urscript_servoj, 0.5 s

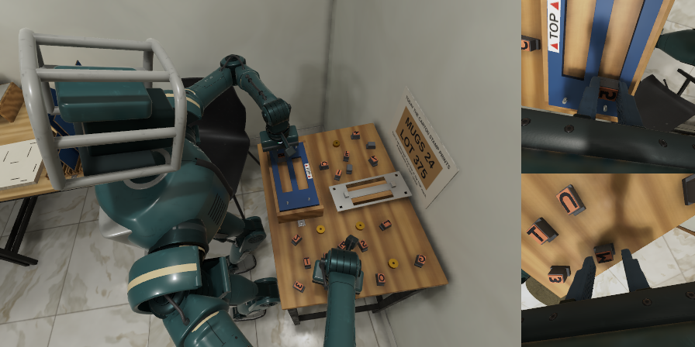R joints 106 58 -124 124 -95 68 3, 362 -242 50, 0 0 -100, 88 -48 0, 37. L joints 70 51 -73 132 82 -100 -16, 329 171 104, 0 0 -100, -100 8 0, 23. Torso joints 377. Base. Camera 246 -364 856, 0 55 -84, 97 -22 -14
servoj([1.8539, 1.0174, -2.1726, 2.1719, -1.6551, 1.1906, 0.0607]) # right
rq_move(170) # right
servoj([1.2231, 0.8825, -1.2682, 2.2962, 1.4290, -1.7405, -0.2866]) # left
rq_move(202) # left
set_torso([0.377])
set_base([0.000, 0.000, 0.0000])

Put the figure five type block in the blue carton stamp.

servoj([1.1802, 0.8946, -1.2972, 2.2908, 1.3668, -1.7050, -0.3045]) # left
rq_move(223) # left
